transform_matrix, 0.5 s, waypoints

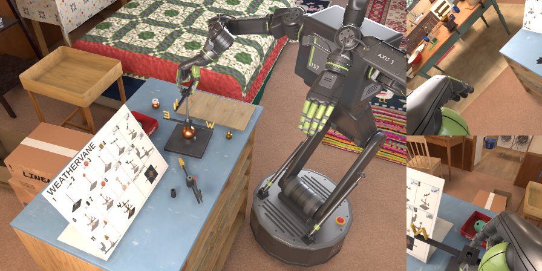R 508 -280 261, 39 30 -87, 60 -80 0, 13, tips 17 26 124, 16 63 125, 7 45 63, -10 43 56, -22 42 51. L 383 179 389, 0 0 -100, -95 -31 0, 96, tips 15 12 123, 21 -106 124, 4 -106 125, -13 -107 122, -28 -104 102. Base. Camera 1077 639 1059, -42 -59 -69, -81 58 -1
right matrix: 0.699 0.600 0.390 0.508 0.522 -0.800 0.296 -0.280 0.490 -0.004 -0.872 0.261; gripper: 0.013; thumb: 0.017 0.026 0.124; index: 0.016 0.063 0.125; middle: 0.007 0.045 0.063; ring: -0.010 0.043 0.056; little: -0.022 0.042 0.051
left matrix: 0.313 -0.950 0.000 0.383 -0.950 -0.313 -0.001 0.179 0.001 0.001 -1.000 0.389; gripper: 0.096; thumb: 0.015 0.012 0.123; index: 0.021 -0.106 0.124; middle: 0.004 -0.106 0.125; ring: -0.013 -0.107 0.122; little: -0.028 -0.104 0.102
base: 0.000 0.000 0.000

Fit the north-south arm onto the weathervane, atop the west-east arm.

right matrix: 0.690 0.606 0.396 0.507 0.525 -0.796 0.301 -0.281 0.498 0.000 -0.867 0.248; gripper: 0.000; thumb: 0.018 0.049 0.117; index: 0.019 0.041 0.117; middle: 0.007 0.044 0.064; little: -0.021 0.041 0.051
left matrix: 0.313 -0.950 0.003 0.383 -0.950 -0.313 -0.002 0.178 0.003 -0.002 -1.000 0.390
